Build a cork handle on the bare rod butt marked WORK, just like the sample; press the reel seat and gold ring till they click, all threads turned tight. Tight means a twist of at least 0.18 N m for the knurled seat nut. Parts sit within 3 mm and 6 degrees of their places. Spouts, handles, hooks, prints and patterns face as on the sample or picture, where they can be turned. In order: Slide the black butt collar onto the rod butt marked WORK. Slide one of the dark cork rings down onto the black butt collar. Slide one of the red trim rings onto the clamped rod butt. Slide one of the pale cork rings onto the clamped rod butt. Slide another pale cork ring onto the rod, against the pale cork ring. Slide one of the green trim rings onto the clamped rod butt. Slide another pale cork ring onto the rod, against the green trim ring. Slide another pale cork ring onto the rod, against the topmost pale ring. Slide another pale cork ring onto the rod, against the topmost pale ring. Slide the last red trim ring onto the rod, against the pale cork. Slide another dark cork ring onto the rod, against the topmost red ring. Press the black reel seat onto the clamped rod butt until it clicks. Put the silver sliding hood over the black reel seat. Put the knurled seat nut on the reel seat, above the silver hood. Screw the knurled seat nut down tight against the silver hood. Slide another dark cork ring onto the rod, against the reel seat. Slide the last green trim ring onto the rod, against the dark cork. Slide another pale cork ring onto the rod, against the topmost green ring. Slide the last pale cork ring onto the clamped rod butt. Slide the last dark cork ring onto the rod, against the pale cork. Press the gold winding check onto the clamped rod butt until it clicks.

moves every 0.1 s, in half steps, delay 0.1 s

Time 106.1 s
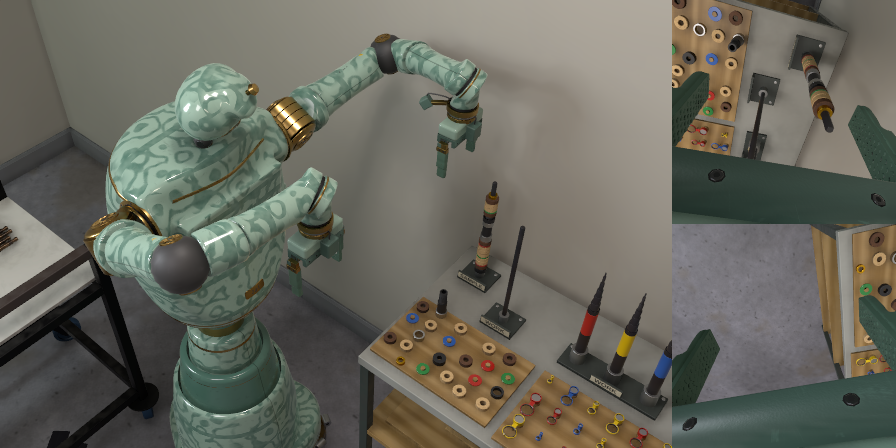C544 R489786505501600500564500577110e438724455 L567785590499600500564501577110e530748649

hold
R498492500e496484506 L498492500
R498478500e488458514 L498478502e502494500
R498462502e486440520 L498462502e504488498
R498452502e486436520 L498452504e504478496
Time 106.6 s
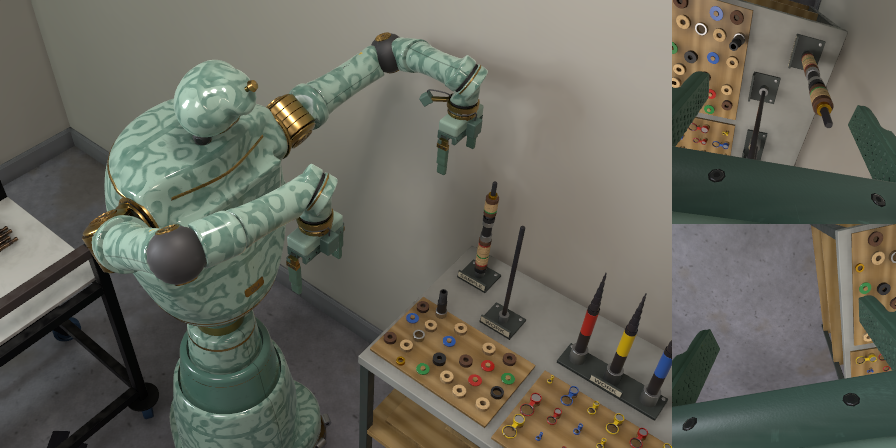C544 R489781505501600500564500577110e436716457 L567780590499600500564501577110e531747649

R498450500e486440518 L498450502e504470496
R500458498e490448514 L500458500e502472496
R500470498e496456510 L500470498e502476498
R500486498e500472506 L500486498
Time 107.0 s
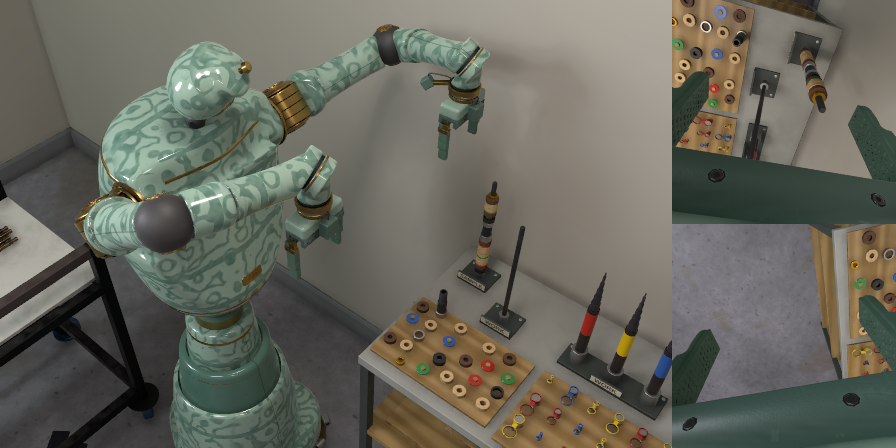C544 R489772505501600500564500577110e433704461 L567771590499600500564501576110e531740648

hold
hold
R500498500
L500498500
